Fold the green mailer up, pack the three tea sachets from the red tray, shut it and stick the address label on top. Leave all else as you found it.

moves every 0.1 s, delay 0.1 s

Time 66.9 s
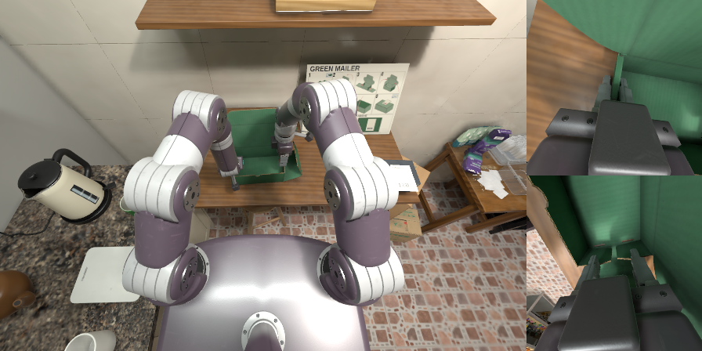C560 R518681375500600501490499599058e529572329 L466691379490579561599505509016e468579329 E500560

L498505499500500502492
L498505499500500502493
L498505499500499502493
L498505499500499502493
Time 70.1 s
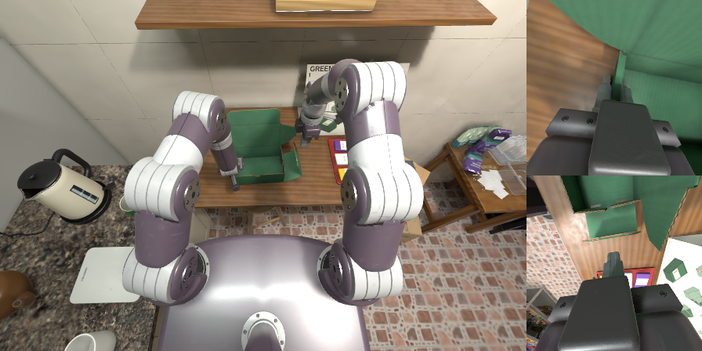C560 R538661376500600500490500599000e542560323 L466693378491581558599505509015e468579329 E500560

hold
R502501500501502500500
R505503502504507499500
R510506504507513498500
R514510506510519498500
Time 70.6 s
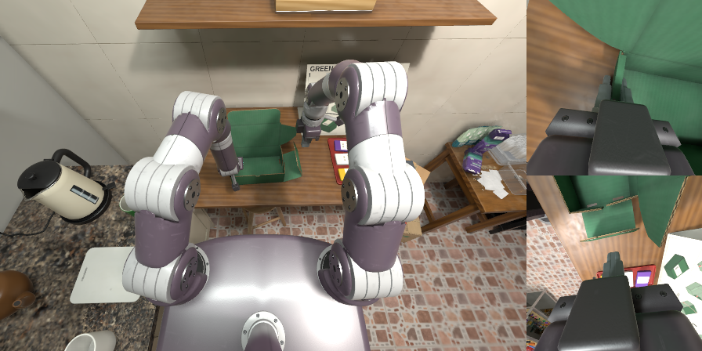C560 R540662377501600503496497600000e542560323 L466693378491581558599505509015e468579329 E500560

R518512507513525500500
R519511507516530502500
R518510506518533505500
R514508504520535510500
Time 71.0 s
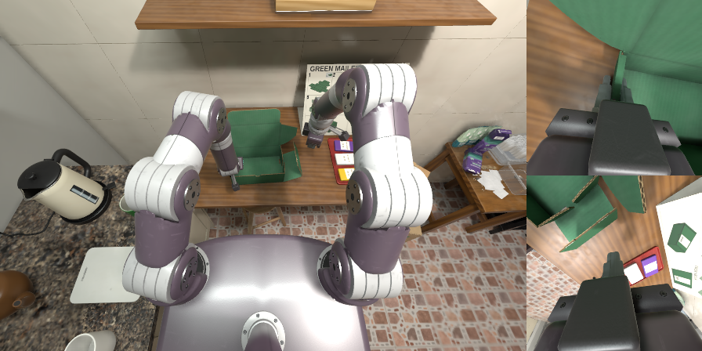C560 R547667380504597522534478591000e545559321 L466693378491581558599505509015e468579329 E500560

R510505502520535515500
R504501499519534520500
R498497496518532524500
R492495493516528528500
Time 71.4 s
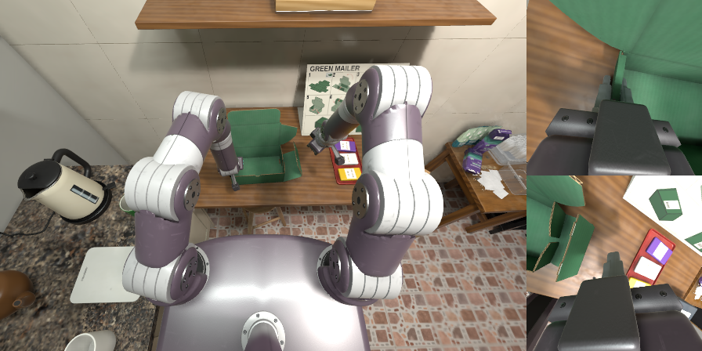C560 R551669380500588547579471554000e549558319 L466693378491581558599505509015e468579330 E500560

R489492490513525529500
R487490489510522529500
R487489490508517526500e506500494
R489490491506512521500e504500494
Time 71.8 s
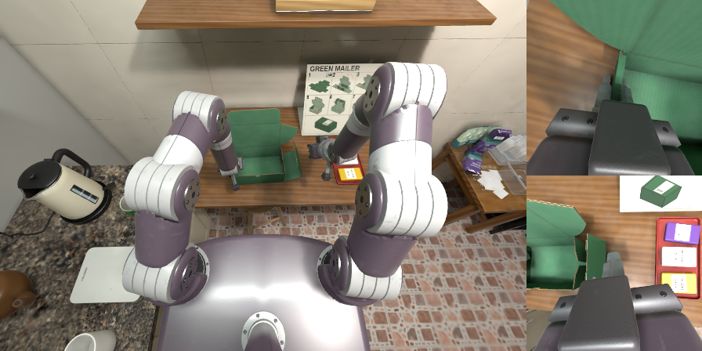C560 R547665376486575565598502519000e552556317 L466693378491581558599505509015e468579330 E500560

R492492493503508516500e503500496
R495496496501505509500e502500499
Re500501501
hold
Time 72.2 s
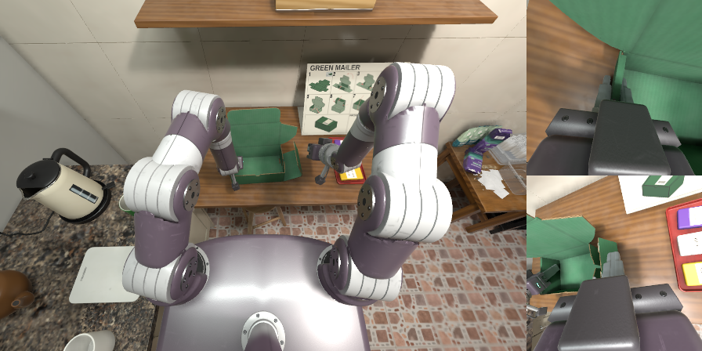C560 R544662373479568570597521509000e553556316 L466692378491581558599505509015e468579329 E500560

hold
hold
R500511508497498509510
R500522517494497518527
R502527521492497521500
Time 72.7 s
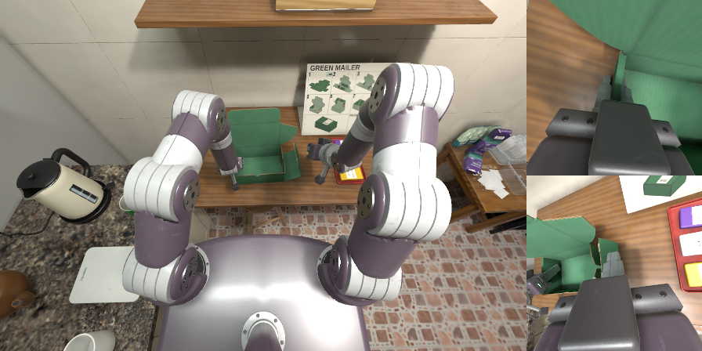C560 R544664375475568569596525510000e555558318 L466692379491581558599505509015e468579330 E500560

R501527520491498521521
R498526516492498520500
R494524513494498517511
R487520506496499510500
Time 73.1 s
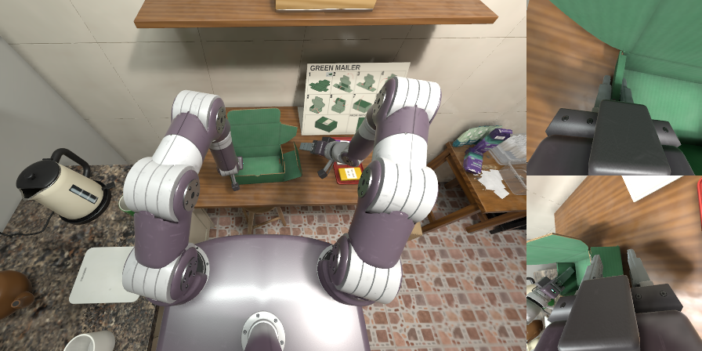C560 R543675383452565559584554508048e565572328 L466692378491581559599505509015e468579329 E500560

R481517500
R480515497
R482514497
R484502498
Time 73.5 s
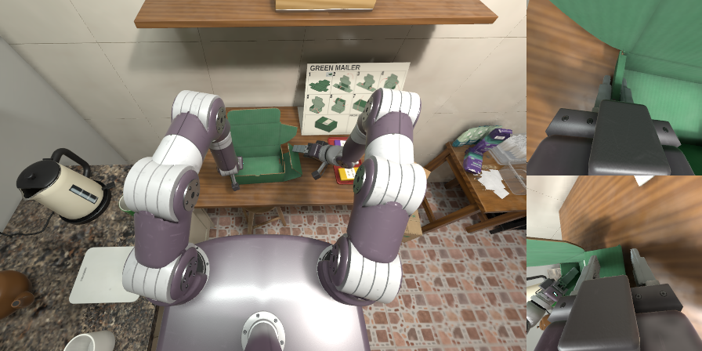C560 R537683384446562557578562507059e564581333 L466692378491581559599505509015e468579329 E500560

R484488498500500499497
R483481498501499497500
R480482498501499494500
R480487498501500491500
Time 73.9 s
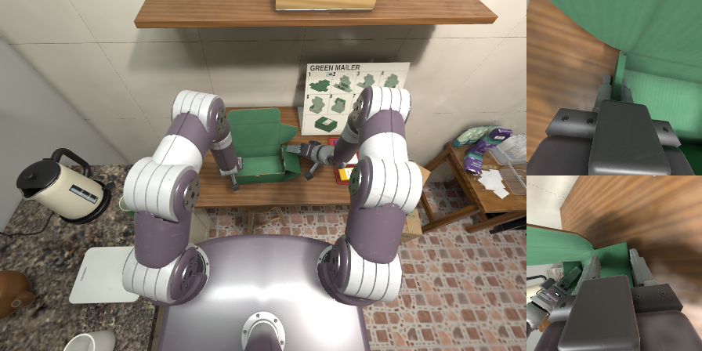C560 R530680384447563557580560508056e558578333 L466692378491581559599505509015e468579329 E500560

R480492498501500489494
R481498498501500488500
R483503499501500487492
R485508498501500486500
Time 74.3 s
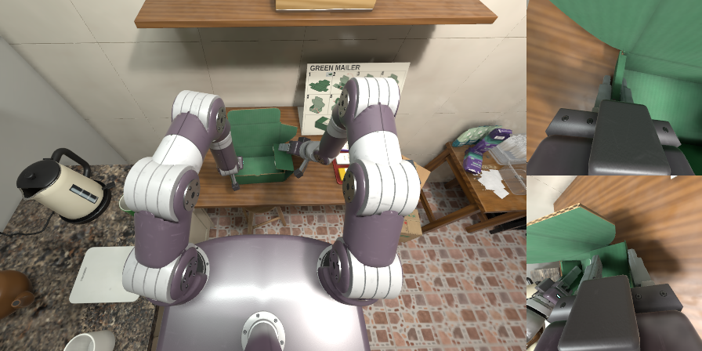C560 R522677383457569558588547508050e547571330 L466692378491581559599505509015e468579329 E500560

R488511498501499486494
R492513498501499487500
R496514499501500487497
R499514500502500485500
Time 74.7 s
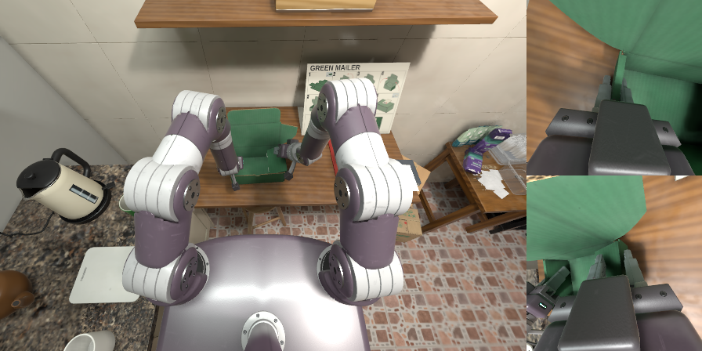C560 R517681383471575559595529509037e537571328 L466692378491581559599505509015e468579329 E500560

R501515500502500483496
R502514499501500485500
R503513498501500487493
R504512499501500490500
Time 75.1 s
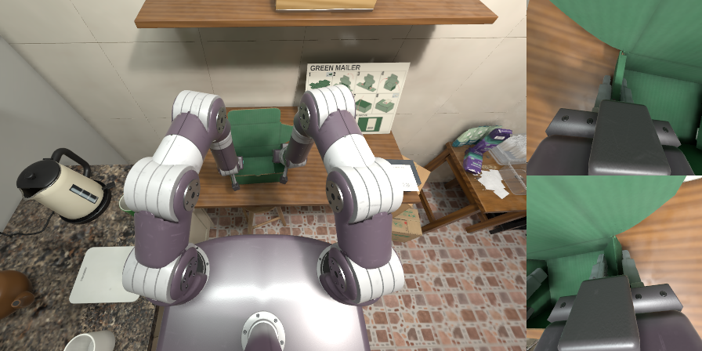C560 R517687383489579561599507510030e529575328 L466692378491581559599505509015e468579329 E500560

R505513500500501492494
R505513500500501494500
R503513500500500496490
R502509500499500498490
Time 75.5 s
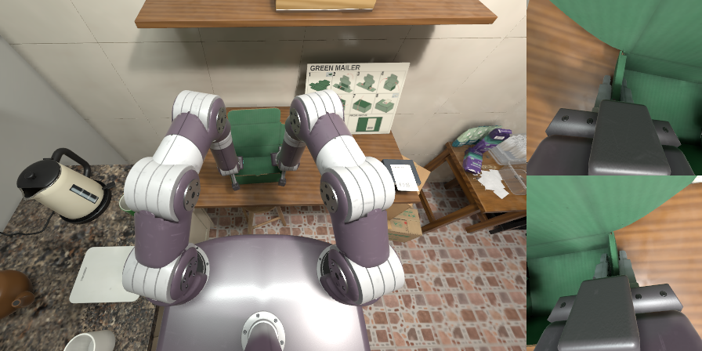C560 R519690383498578562599495509021e525579329 L466692379491581559599505509015e468579329 E500560

R501508500499500498492
R500508500499500498492
R500508500500500498493
hold
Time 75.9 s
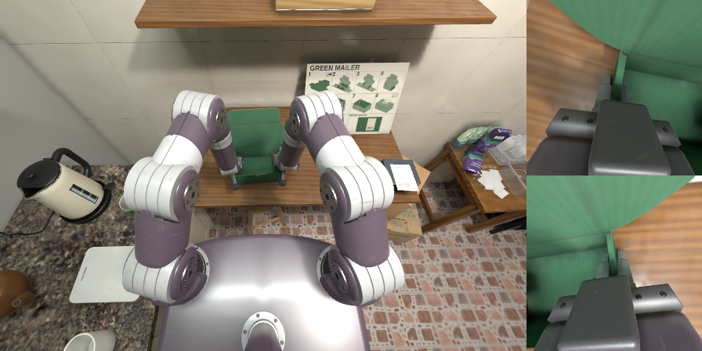C560 R519691383498579562599495509014e525579330 L466692379491581559599505509015e468579330 E500560

R500507500
hold
hold
R500510500500500498504
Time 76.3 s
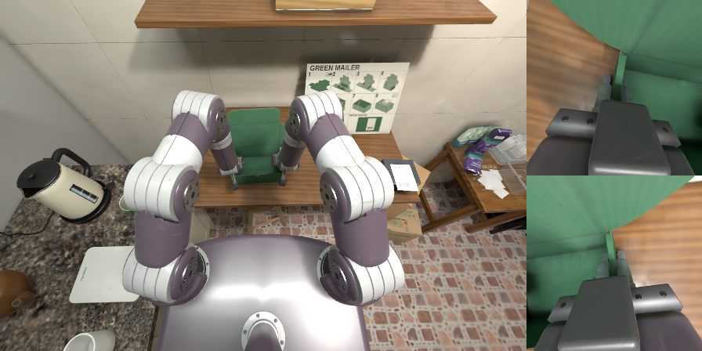C560 R519691383498579562599495509014e525579330 L466692379491581559599505509015e468579330 E500560

R500512500
R500515500
R500517500
R500517500500500498504
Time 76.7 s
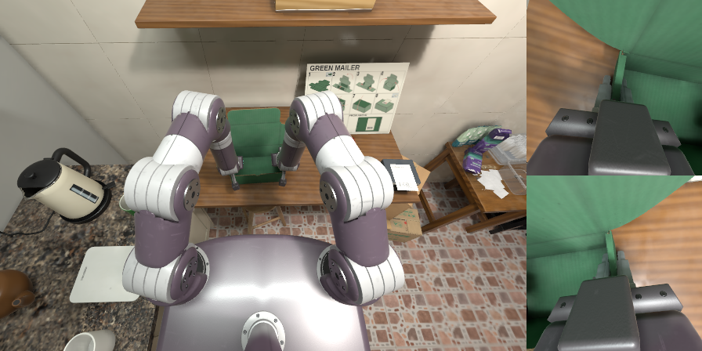C560 R519691384498579562599495509014e525580330 L466693379491581559599505509015e468579330 E500560

hold
hold
hold
R501515501502499495507
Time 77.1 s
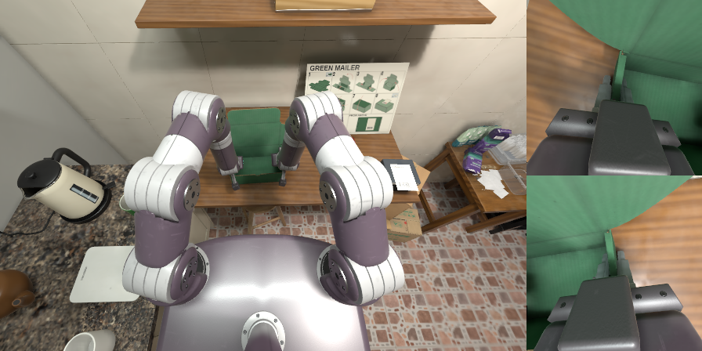C560 R519692384498579561599495509014e525580331 L466692379491580559599505509015e468579330 E500560

R501515500502499493510
R501514501503499493500
R500512501504500493500
hold
